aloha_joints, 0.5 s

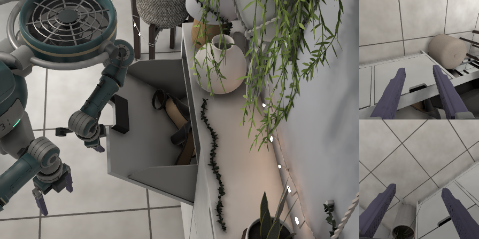R joints 81 13 -82 102 -98 98 -93, 292 -9 845, 0 0 -100, 0 100 0, 80. L joints 67 52 -102 129 65 -100 129, 189 252 739, -15 38 -91, -70 61 37, 48. Torso joints 462. Camera 973 -413 2197, -35 49 -80, 78 63 4
[1.170, 0.907, -1.780, 2.244, 1.136, -1.745, 2.246, 0.59, 1.408, 0.224, -1.429, 1.772, -1.707, 1.705, -1.617, 1.00, 0.462]

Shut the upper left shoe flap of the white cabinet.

[1.400, 1.037, -1.725, 2.255, 1.198, -1.888, 2.087, 0.59, 1.407, 0.221, -1.429, 1.767, -1.709, 1.703, -1.619, 1.00, 0.463]
